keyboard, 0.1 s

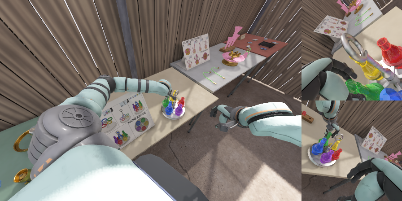R 266 393 215, 0 100 0, 10 0 100, 38, tips 12 14 105, 20 65 106, 6 64 105. L 107 545 499, -1 100 6, -44 5 -90, 33, tips 13 -17 105, 20 -63 106, 5 -63 106. Base. Head 37 47. Camera 676, -2 76 65, 100 3 0

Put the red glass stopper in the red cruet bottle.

R> s1 L> r7
